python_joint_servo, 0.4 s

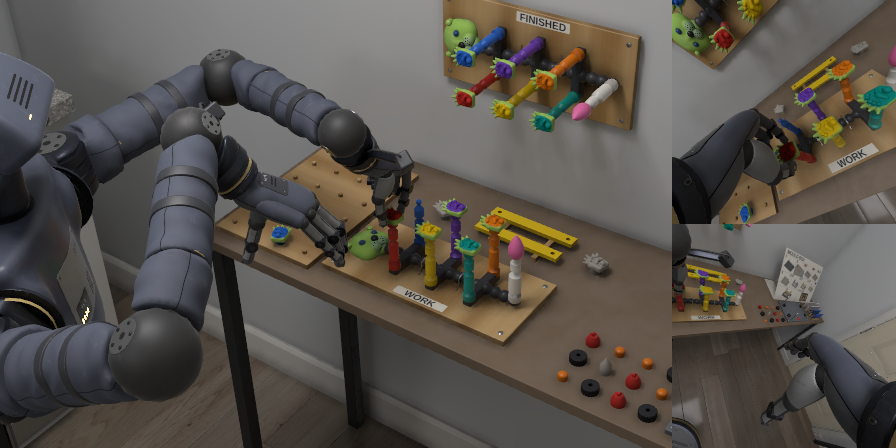R joints 125 36 -81 117 92 -97 81, 433 -88 324, 0 0 -100, 100 0 0, 96, tips 15 -12 123, 21 106 124, 4 106 125, -13 107 122, -28 104 102. L joints 97 42 -90 98 62 -102 102, 588 244 137, -3 -3 -100, -65 -76 4, 18, tips 14 -24 124, 17 -68 125, 7 -45 62, -10 -43 55, -22 -41 51. Torso joints 584. Base. Camera 485 -1261 1205, 1 81 -58, 100 -5 -7
right.servo_j([2.179, 0.630, -1.422, 2.040, 1.601, -1.697, 1.410])
right.gripper.move(0.096)
right.move_thumb(0.015, -0.012, 0.123)
right.move_index(0.021, 0.106, 0.124)
right.move_middle(0.004, 0.106, 0.125)
right.move_ring(-0.013, 0.107, 0.122)
right.move_little(-0.028, 0.104, 0.102)
left.servo_j([1.688, 0.725, -1.574, 1.716, 1.078, -1.782, 1.775])
left.gripper.move(0.018)
left.move_thumb(0.014, -0.024, 0.124)
left.move_index(0.017, -0.068, 0.125)
left.move_middle(0.007, -0.045, 0.062)
left.move_ring(-0.010, -0.043, 0.055)
left.move_little(-0.022, -0.041, 0.051)
torso.move(0.584)
base.move(0.000, 0.000, 0.000)

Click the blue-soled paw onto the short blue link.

right.servo_j([2.178, 0.630, -1.423, 2.042, 1.600, -1.696, 1.412])
left.servo_j([1.711, 0.742, -1.568, 1.733, 1.094, -1.786, 1.748])
left.gripper.move(0.028)
left.move_thumb(0.014, -0.017, 0.124)
left.move_index(0.016, -0.076, 0.125)
left.move_middle(0.007, -0.045, 0.071)
left.move_ring(-0.010, -0.041, 0.063)
left.move_little(-0.021, -0.040, 0.057)
torso.move(0.585)
